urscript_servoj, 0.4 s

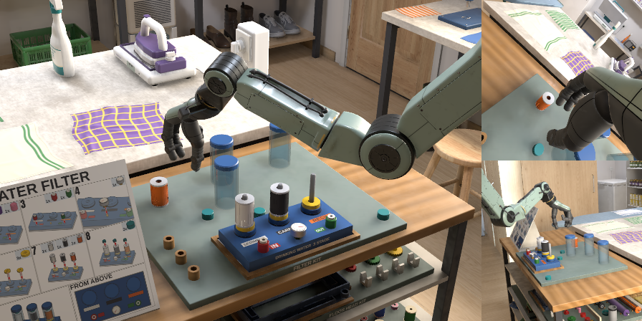R joints -38 32 80 -17 -79 26, 652 392 178, -1 -1 -100, 99 17 -1, 49, tips 20 22 149, 31 90 150, 8 90 150, -13 49 80. Torso joints 789. Base. Camera -564 955 927, 75 -44 -49, -50 -87 0
servoj([-0.6592, 0.5518, 1.3970, -0.2917, -1.3783, 0.4568])
rq_move(146)
set_thumb([0.020, 0.022, 0.149])
set_index([0.031, 0.090, 0.150])
set_middle([0.008, 0.090, 0.150])
set_ring([-0.013, 0.049, 0.080])
set_torso([0.789])
set_base([0.000, 0.000, 0.0000])

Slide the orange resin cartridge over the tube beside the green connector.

servoj([-0.5952, 0.7152, 1.0191, -0.1717, -1.1070, 0.2881])
set_index([0.030, 0.090, 0.150])
set_ring([-0.013, 0.048, 0.079])
